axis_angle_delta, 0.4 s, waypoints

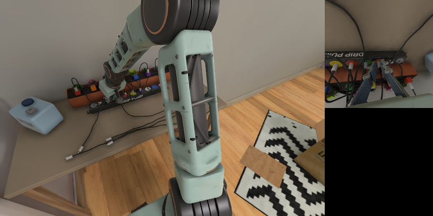R 623 101 842, 51 19 -84, -35 94 0, 16. Base. Camera -7 100 1347, 63 -30 -71, -43 -90 0

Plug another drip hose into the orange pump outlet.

position: 1.2 0.4 2.3
base: 0.0 0.0 0.0
